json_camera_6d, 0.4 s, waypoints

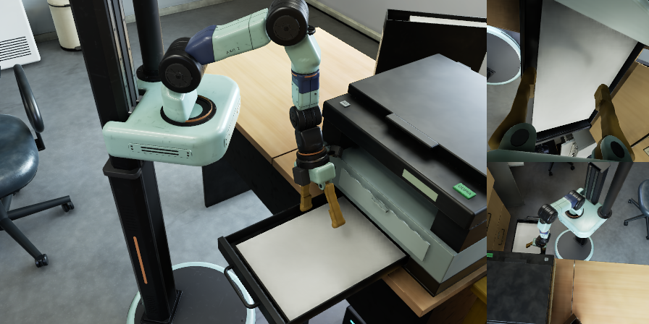R 171 112 976, 20 92 34, 47 21 -86, 100. Camera 783, 0 -76 -65
{"arm": {"position": [0.171, 0.112, 0.976], "rotation": [0.860, -0.334, 0.386, 0.468, 0.215, -0.857], "gripper": 0.100}}

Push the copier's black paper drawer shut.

{"arm": {"position": [0.172, 0.109, 0.974], "rotation": [0.861, -0.332, 0.385, 0.468, 0.219, -0.856], "gripper": 0.100}}
